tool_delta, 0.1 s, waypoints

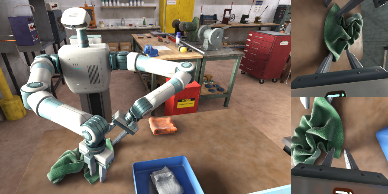R -195 622 462, -11 99 7, 86 13 -49, 40. L -193 601 637, -71 70 -11, -69 -71 -10, 59. Base. Camera 1499, 0 49 87, 100 0 0

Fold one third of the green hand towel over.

R500481507500500501483 L500475500501500501471 B500500500
